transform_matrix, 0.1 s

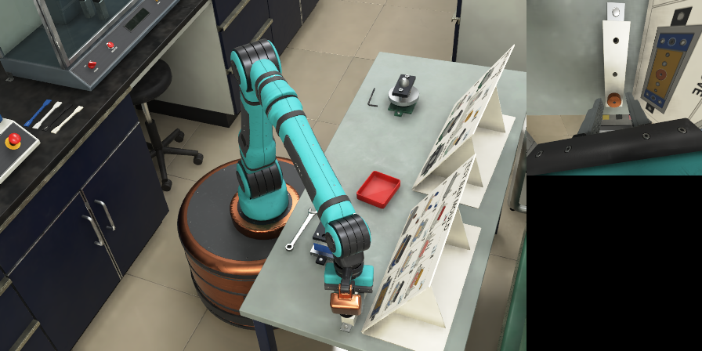R 709 -371 45, 8 -14 -99, 86 51 0, 40. Camera 1250 -1071 1370, -53 49 -69, 75 64 -13
matrix: -0.500 0.862 0.085 0.709 0.850 0.507 -0.144 -0.371 -0.167 0.000 -0.986 0.045; gripper: 0.040

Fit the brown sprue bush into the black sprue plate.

matrix: -0.500 0.862 0.085 0.710 0.850 0.507 -0.144 -0.371 -0.167 0.000 -0.986 0.046; gripper: 0.010
